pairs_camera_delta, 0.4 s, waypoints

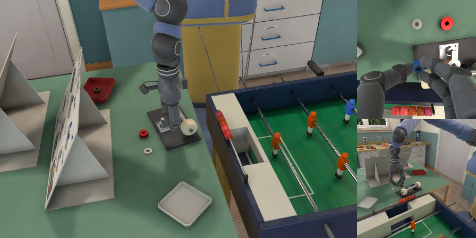R -16 10 1111, 6 76 65, -17 -63 76, 8, tips 0 -16 176, 15 15 178, -15 14 177. Base. Camera 1576, -6 -77 -64

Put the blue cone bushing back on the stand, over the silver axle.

position x=-7 y=-64 z=+54 rotation rx=-0.2 ry=-14.3 rz=-11.4 grip=-8 thumb thumb_x=+0 thumb_y=+13 thumb_z=-6 index index_x=+0 index_y=-11 index_z=-4 middle middle_x=+0 middle_y=-10 middle_z=-4 | base forward=+0 left=+0 turn_left=+0.0
